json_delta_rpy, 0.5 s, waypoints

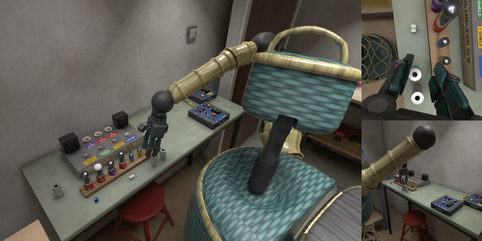R 515 36 98, 5 25 -97, 98 -21 0, 41. Base. Camera -89 347 741, 64 -50 -59, -59 -81 5

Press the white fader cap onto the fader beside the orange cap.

{"arm": {"position": {"x": -25.9, "y": 115.0, "z": -3.9}, "rotation": {"roll": 3.9, "pitch": -0.7, "yaw": 16.1}}}
